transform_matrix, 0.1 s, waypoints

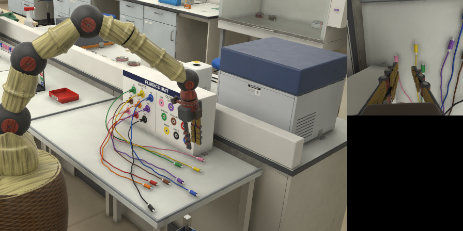R 636 -290 107, 20 3 -98, -97 -10 -20, 34. Base. Camera -499 -1369 889, 63 67 -39, 74 -67 4
matrix: 0.106 -0.974 0.201 0.636 -0.994 -0.103 0.029 -0.290 -0.007 -0.203 -0.979 0.107; gripper: 0.034
base: 0.000 0.000 0.000

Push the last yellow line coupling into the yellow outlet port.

matrix: 0.165 -0.966 0.199 0.667 -0.986 -0.163 0.027 -0.290 0.006 -0.200 -0.980 0.061
base: 0.000 0.001 0.000
